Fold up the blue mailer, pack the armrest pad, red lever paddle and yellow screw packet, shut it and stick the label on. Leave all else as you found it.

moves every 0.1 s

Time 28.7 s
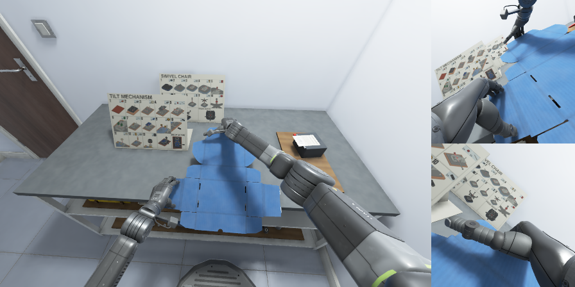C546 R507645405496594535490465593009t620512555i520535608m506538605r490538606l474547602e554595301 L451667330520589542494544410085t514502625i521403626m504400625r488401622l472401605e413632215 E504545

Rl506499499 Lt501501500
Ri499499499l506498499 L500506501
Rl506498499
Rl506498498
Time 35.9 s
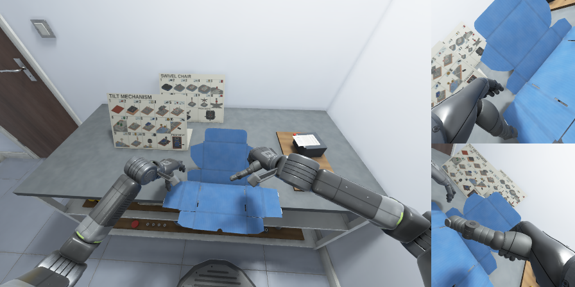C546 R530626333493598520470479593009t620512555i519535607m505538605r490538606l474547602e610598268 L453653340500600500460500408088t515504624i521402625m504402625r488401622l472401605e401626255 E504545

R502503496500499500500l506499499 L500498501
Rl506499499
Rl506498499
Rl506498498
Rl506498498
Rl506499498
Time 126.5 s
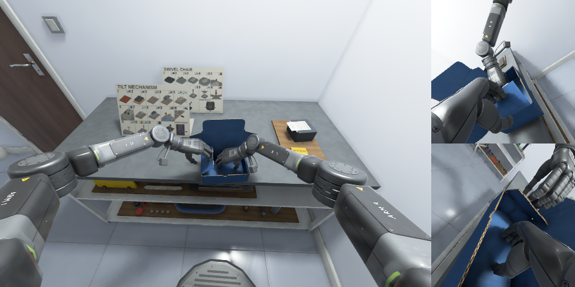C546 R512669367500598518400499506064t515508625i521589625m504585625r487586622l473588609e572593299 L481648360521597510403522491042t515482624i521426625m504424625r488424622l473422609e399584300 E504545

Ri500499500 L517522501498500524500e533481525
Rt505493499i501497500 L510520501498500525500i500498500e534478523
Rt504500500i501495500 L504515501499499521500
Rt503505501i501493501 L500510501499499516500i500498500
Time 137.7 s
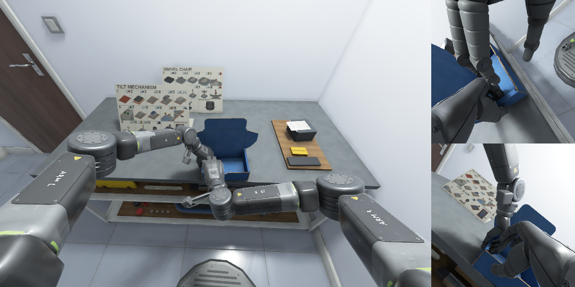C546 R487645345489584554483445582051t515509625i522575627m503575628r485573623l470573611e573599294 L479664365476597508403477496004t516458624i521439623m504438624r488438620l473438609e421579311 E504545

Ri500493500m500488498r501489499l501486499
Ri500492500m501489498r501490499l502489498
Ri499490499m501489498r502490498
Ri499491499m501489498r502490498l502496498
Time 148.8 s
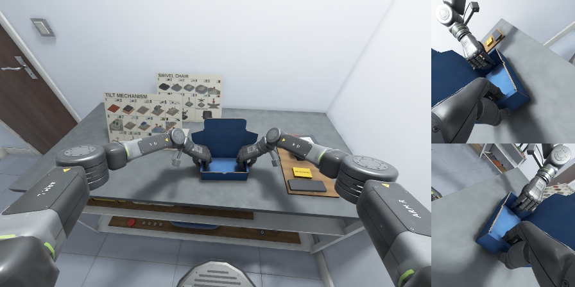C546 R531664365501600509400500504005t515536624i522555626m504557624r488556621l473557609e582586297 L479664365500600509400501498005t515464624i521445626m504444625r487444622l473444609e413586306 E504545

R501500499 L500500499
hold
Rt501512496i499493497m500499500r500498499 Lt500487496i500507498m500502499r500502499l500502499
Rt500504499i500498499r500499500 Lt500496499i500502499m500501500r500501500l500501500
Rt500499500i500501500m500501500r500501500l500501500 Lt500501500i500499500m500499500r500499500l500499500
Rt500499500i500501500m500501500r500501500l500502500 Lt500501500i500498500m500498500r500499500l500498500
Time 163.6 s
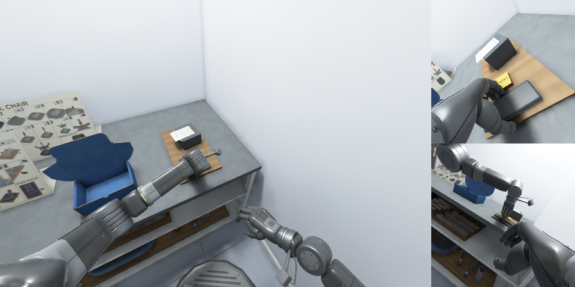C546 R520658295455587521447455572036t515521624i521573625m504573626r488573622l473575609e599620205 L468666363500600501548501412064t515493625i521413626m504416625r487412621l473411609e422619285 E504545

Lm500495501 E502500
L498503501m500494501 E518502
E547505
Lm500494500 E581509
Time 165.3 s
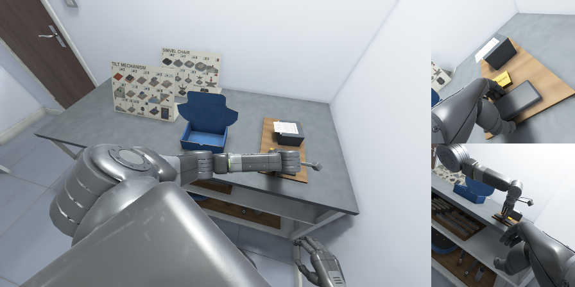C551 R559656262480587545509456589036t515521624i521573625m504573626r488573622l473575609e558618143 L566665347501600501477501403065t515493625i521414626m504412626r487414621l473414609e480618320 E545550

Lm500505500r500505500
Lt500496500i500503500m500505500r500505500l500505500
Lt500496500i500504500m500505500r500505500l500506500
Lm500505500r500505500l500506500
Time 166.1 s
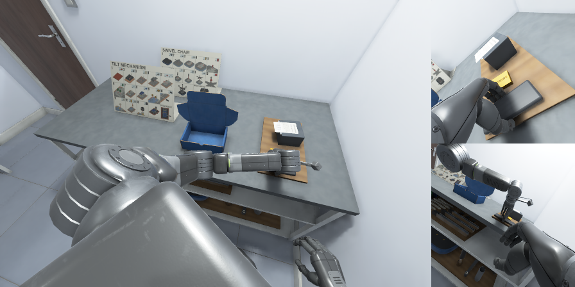C551 R559656262480587545509456589036t515521624i521573625m504573626r488573622l473575609e558618142 L565665347500600500477500403053t515490625i521422626m504422626r487420621l473427609e480618320 E545550

Lm500506499l499505500
Li500502499m500501499l500499500
Lt500492499i500505499m500502499r500501500
Lt500486499i500507499m500503499
Lt501483498i500508499m500505499r500502500
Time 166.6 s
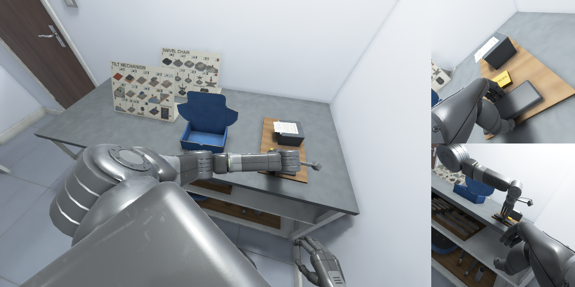C551 R559656262480587545509456589036t515521624i521573625m504573626r488573622l473575609e558618142 L565665347500600500477500403051t515489624i521423625m504422625r487421621l473427609e480618320 E545550

Lt501485499
Lt501485498i499510499m500506499r500502500l500501500
hold
hold
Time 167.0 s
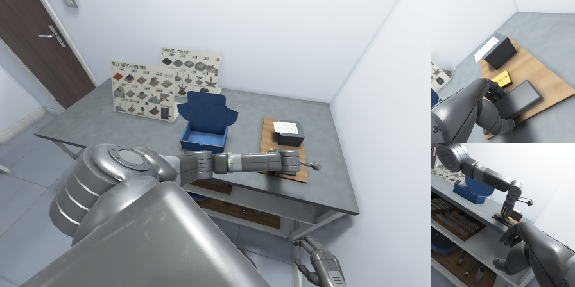C551 R559656262480587545509456589036t515521624i521573625m504573626r488573622l473575609e558618142 L565665347500600500477500403050t515488624i521423626m504423625r487422622l473428609e480618320 E545550

hold
L499497501
L499491501
L500482501
L501470500
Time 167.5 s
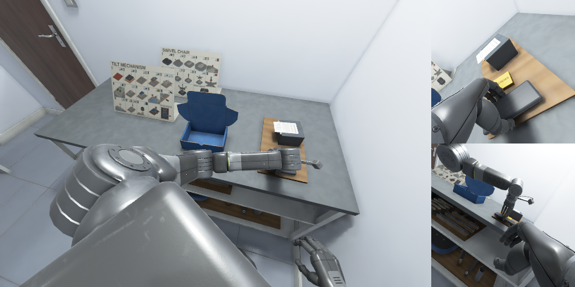C551 R559656262480587545509456589036t515521624i521573625m504573626r488573622l473575609e558618142 L565662347500600500477500403050t515488624i521423626m504423625r487422622l473428609e480617320 E545550

L499459501499500500500
L495452502496500499500e498488514
L488451502491500497500e492488517
L477452506486501494500e480490518
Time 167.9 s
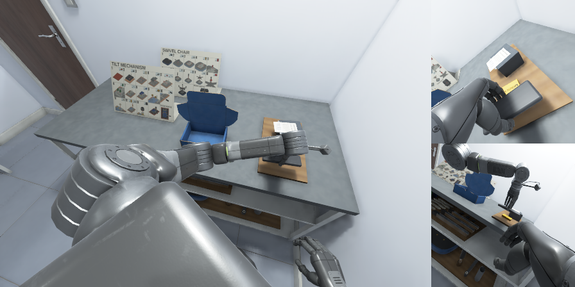C551 R559656262480587545509456589036t515521624i521573625m504573626r488573622l473575609e558618142 L563643347503600494477495403050t515488624i521423626m504423625r487423622l473428609e479613326 E545550

L465458510482502492500
L455467515483502492500
L449477519486502493500
L446487523490502495500
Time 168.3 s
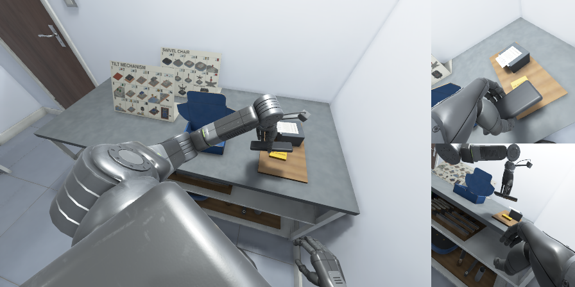C551 R559656262480587545509456589036t515521624i521573625m504573626r488573622l473575609e558618142 L546629352513595471473475407050t515488624i521423626m504423625r487423622l473428609e462610331 E545550

L446495525494502496500
L447501526498502497500
L448505527501502499500
L450509527504502500500
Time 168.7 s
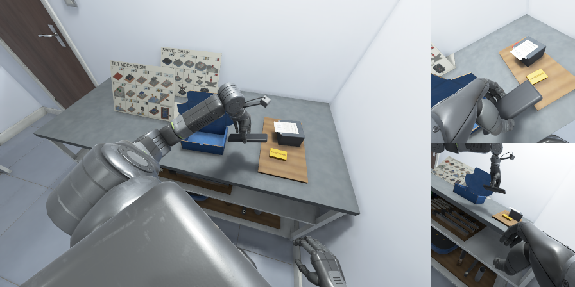C551 R560656262480587545508456589036t515521624i521573625m504573626r488573622l473575609e558618142 L524628362516593467469473409050t515488624i521423626m504423625r487423622l473428609e439607330 E545550

L450512528506502501500
L452514528508502503500
L452516529510502504500
L454517528511502505500
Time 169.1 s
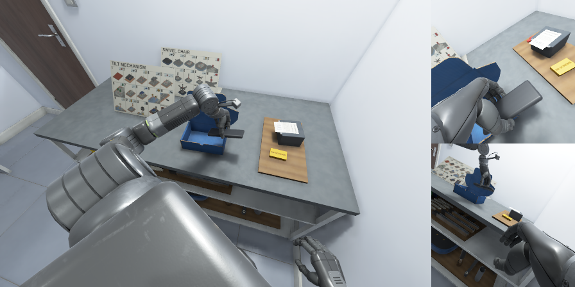C551 R560656262480587545508456589036t515521624i521573625m504573626r488573622l473575609e558618142 L502635375513596477467482407050t515488624i521423626m504423625r487423622l473428609e420601326 E545550

L456518528512502506500
L458518528513502507500
L463517526512502507500
L473513519510501505500
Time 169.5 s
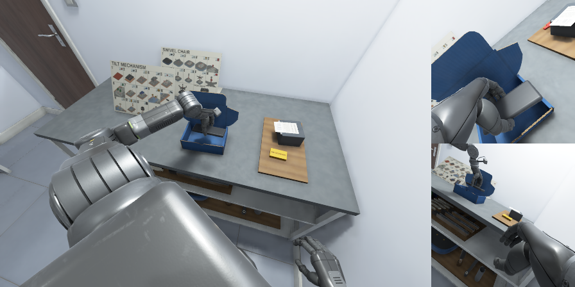C551 R560656262480587545508456589036t515521624i521573625m504573626r488573622l473575609e559618142 L484643387503600494465495407050t515488624i521423626m504423625r487423622l473428609e410596321 E545550

L483508513507501504500
L493504506
Lt500484498r500502500
hold
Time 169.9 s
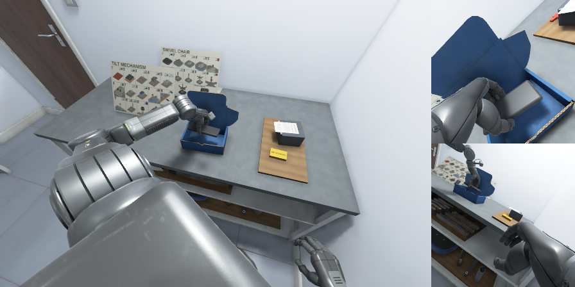C551 R560656262480587545508456589036t515521624i521573625m504573626r488573622l473575609e559618142 L479645391500600500464500407050t515488624i521423626m504423625r487423622l473428609e408595319 E545550

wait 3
L502498499
L503498499
hold
hold
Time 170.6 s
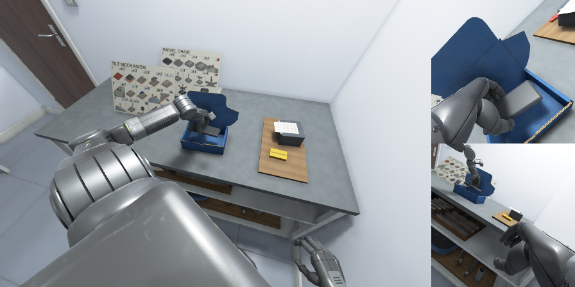C551 R560656262480587545508456589036t515521624i521573625m504573626r488573622l473575609e558618142 L479645390500600500464500407050t515488624i521423626m504423625r487423622l473428609e408595319 E545550

L502500500
L503506500
L503513500
L503522500
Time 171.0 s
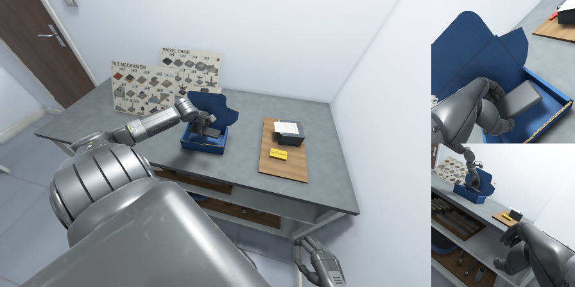C551 R560656262480587545508456589036t515521624i521573625m504573626r488573622l473575609e558618142 L479649390500600500464500407050t515488624i521423626m504423625r487423622l473428609e409597319 E545550

L503529500
L502531500
L501531500
L501526500
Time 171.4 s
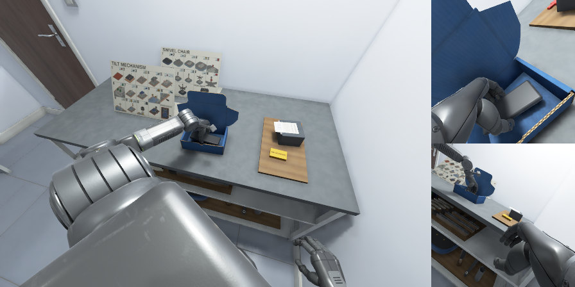C551 R560656262480587545508456589036t515521624i521573625m504573626r488573622l473575609e558618142 L480662390500600500464500407050t515488624i521423626m504423625r487423622l473428609e412603316 E545550

L501520500t499484498i500509498
L501512500
L502506500
L502502500
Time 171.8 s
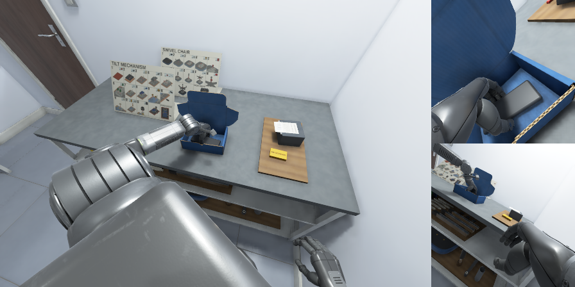C551 R560656262480587545508456589036t515521624i521573625m504573626r488573622l473575609e558618142 L480667390500600500464500407050t514488624i521423625m504423625r487423622l473428609e414606315 E545550

hold
hold
R505497506499498498500 L501500500t500492500i500505500m500502500r500501500
R508494512497495496500 Lt501500500i500501500m500501500r500501500
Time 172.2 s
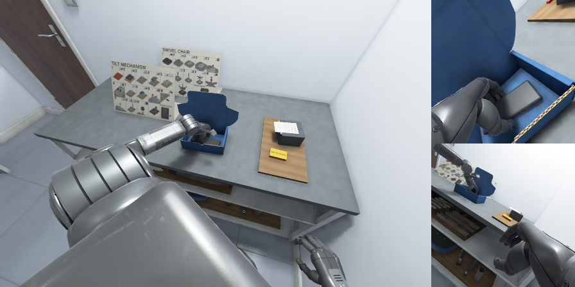C551 R561655263481588544506456590036t515521624i521573625m504573626r488573622l473575609e559619143 L480667391500600500464500407051t514489624i521423625m504423625r487423622l473428609e414606315 E545550

R509492519493492493500 Lt500501500i500499500m500499500r500499500l500499500
R507492523489490490500 L501499500t500501500i500498500m500498500r500498500l500498500
R499496523485490488500 L501496500t500501500i500497500m500497500r500497500l500497500
R489503519483492488500 L501490500t500502500i500497500m500496500r500496500l500496500
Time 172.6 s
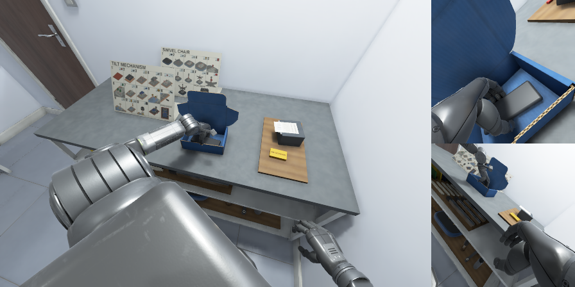C551 R561654271490596525488474596036t515521624i521573625m504573626r488573622l473575609e565625158 L480666390500600500464500407055t515491624i521421625m504421625r487421622l473426609e414606315 E545550

R479509516482496490500 L500479500t500506500i500492500m500491500r500491500l500491500e493487505
R474511516482499493500 L500468500t500504500l500488501
R477509514486500495500 L501460500t500501500
R485506510490501497500 L503459497500501500500i500498500
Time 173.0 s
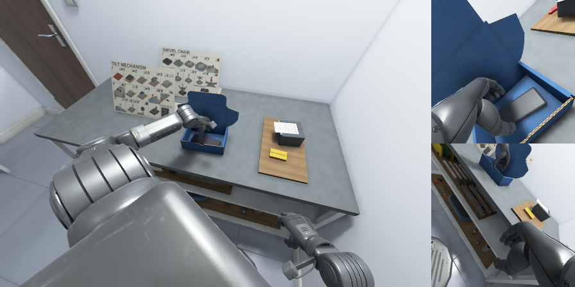C551 R552659277500600503484497599036t515521624i521573625m504573626r488573622l473575609e562632176 L480653390500600500464500407067t515495624i521413625m504413625r487413622l473413610e411600317 E545550

R493503504 L506457491502504501500l500497499
L511458483504508502500
R501500499 L521465474505513503500
L531474470506517504500
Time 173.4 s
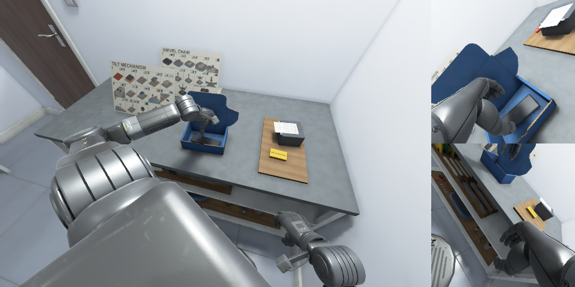C551 R551659277500600500485500599036t515521624i521573625m504573626r488573622l473575609e561633180 L486638382497600507451504413066t515494624i521413625m504412625r487412622l473412610e406593319 E545550

L541486470506520503500
L548495473504520502500
L550501475502518501500
L547502477500517500500
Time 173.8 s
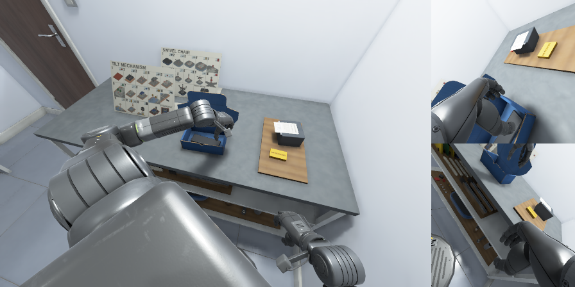C551 R551659277500600500485500599036t515521624i521573625m504573626r488573622l473575609e560633180 L505636371497599513428507430066t515494624i521413625m504412625r487412622l473412610e413595324 E545550

L534502481499513499500
L522500487499508499500
L511499493499504499500
hold
